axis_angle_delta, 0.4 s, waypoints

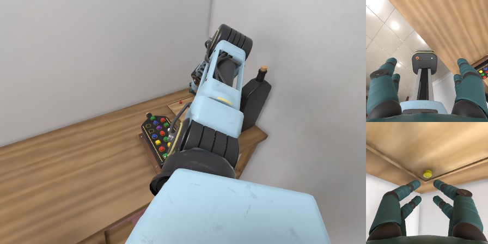R 150 -864 55, 8 -61 -79, 99 13 0, 24, tips 19 -20 131, 19 20 131, -19 20 131, -19 -20 131. L 445 -37 348, 0 0 -100, 0 -100 0, 112, tips 19 66 131, 19 -66 131, -19 -66 131, -19 66 131. Base. Head -77 44. Camera 70 -83 564, 15 -70 -70, -98 -22 0

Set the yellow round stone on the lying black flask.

right position: 0.2 -0.4 -2.2; rotation: -0.90 0.34 -0.29 0.3; gripper: 2.4; index: 0.0 0.1 0.0; middle: 0.0 -0.1 0.0; ring: 0.0 -0.1 -0.1
left position: 0.0 0.0 0.0; rotation: 0.88 0.47 0.04 0.1
base: 0.0 0.0 0.0
head: 0.1 0.0
